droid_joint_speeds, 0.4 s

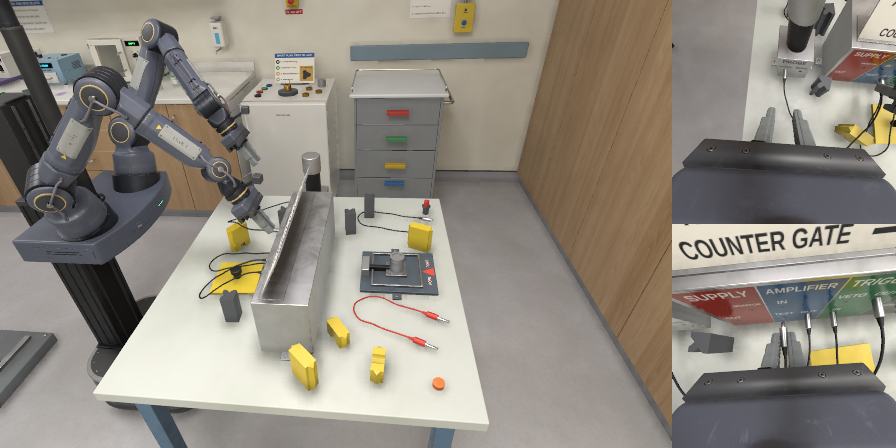R joints -25 49 -22 94 -41 13 47, 622 -125 924, 55 0 -84, 0 -100 0, 10. L joints -2 26 21 110 -70 38 68, 526 122 1026, 54 0 -84, 0 -100 0, 25. Torso joints 542. Base. Camera 936 -1037 1574, -10 82 -57, 99 10 -4

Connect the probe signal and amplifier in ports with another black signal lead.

[0.04, 0.01, 0.04, -0.05, 0.01, 0.03, -0.03, 1.00, 0.00, 0.00, 0.00, 0.00, 0.00, 0.00, 0.00, 0.78, 0.000, 0.000, 0.000, 0.000]
